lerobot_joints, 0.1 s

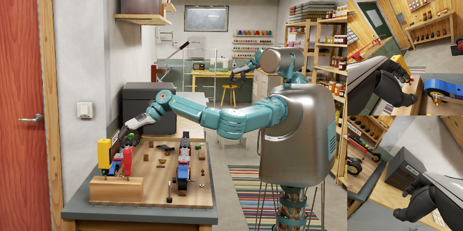R joints 121 75 -76 119 89 -78 31, 459 -308 1217, 17 5 -98, 95 26 18, 21, tips 15 22 125, 15 72 126, 6 44 74. L joints 105 90 -87 98 51 -76 85, 479 632 1088, 33 2 -95, -32 -94 -13, 39, tips 15 -20 125, 24 -73 125, 7 -74 125. Torso joints 302. Base. Camera -410 1676 1495, 54 -82 -21, -84 -55 1
{"right_j1.pos": 121.3, "right_j2.pos": 75.5, "right_j3.pos": -76.5, "right_j4.pos": 118.6, "right_j5.pos": 89.4, "right_j6.pos": -78.1, "right_j7.pos": 31.2, "right_grip.pos": 22, "right_thumb_x.pos": 15.4, "right_thumb_y.pos": 21.5, "right_thumb_z.pos": 124.6, "right_index_x.pos": 15.4, "right_index_y.pos": 72.1, "right_index_z.pos": 125.6, "right_middle_x.pos": 5.9, "right_middle_y.pos": 43.5, "right_middle_z.pos": 73.9, "left_j1.pos": 104.7, "left_j2.pos": 90.3, "left_j3.pos": -87.1, "left_j4.pos": 97.5, "left_j5.pos": 50.6, "left_j6.pos": -75.6, "left_j7.pos": 85.3, "left_grip.pos": 40, "left_thumb_x.pos": 14.9, "left_thumb_y.pos": -19.7, "left_thumb_z.pos": 124.7, "left_index_x.pos": 23.5, "left_index_y.pos": -73.3, "left_index_z.pos": 125.5, "left_middle_x.pos": 6.8, "left_middle_y.pos": -73.7, "left_middle_z.pos": 125.2, "t1.pos": 302.1, "forward.pos": 0.0, "left.pos": 0.0, "turn_left.pos": 0.0}

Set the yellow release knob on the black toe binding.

{"right_j1.pos": 121.3, "right_j2.pos": 75.4, "right_j3.pos": -76.5, "right_j4.pos": 118.6, "right_j5.pos": 89.4, "right_j6.pos": -78.1, "right_j7.pos": 31.2, "right_grip.pos": 22, "right_thumb_x.pos": 15.6, "right_thumb_y.pos": 21.3, "right_thumb_z.pos": 124.6, "right_index_x.pos": 15.3, "right_index_y.pos": 71.9, "right_index_z.pos": 125.6, "right_middle_x.pos": 5.7, "right_middle_y.pos": 43.8, "right_middle_z.pos": 73.6, "left_j1.pos": 101.2, "left_j2.pos": 89.5, "left_j3.pos": -88.9, "left_j4.pos": 97.1, "left_j5.pos": 52.7, "left_j6.pos": -72.4, "left_j7.pos": 79.8, "left_grip.pos": 41, "left_thumb_x.pos": 14.6, "left_thumb_y.pos": -19.3, "left_thumb_z.pos": 124.8, "left_index_x.pos": 23.4, "left_index_y.pos": -73.5, "left_index_z.pos": 125.5, "left_middle_x.pos": 6.9, "left_middle_y.pos": -73.9, "left_middle_z.pos": 125.3, "t1.pos": 302.1, "forward.pos": -0.1, "left.pos": -0.1, "turn_left.pos": 0.0}
